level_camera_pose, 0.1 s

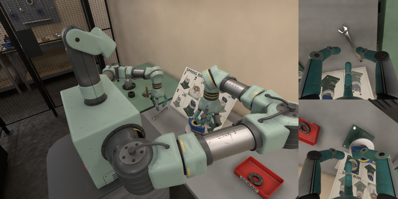R 210 547 563, 0 100 1, -48 0 88, 21, tips 0 -18 132, 17 9 133, -15 10 132. L -5 674 893, 0 100 -1, -74 1 67, 44, tips 0 30 147, 26 -15 146, -26 -15 146. Base. Camera 758, -6 57 82, 99 10 0
R553637391500600501452500588021t500500500i500500500m500500500 L499669473500600499426501567044t500500500i500500500m500500500 B500500500

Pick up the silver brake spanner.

R557637375500600500452500588028t500495500i504502500m495502500 L500674473500600499426501567045
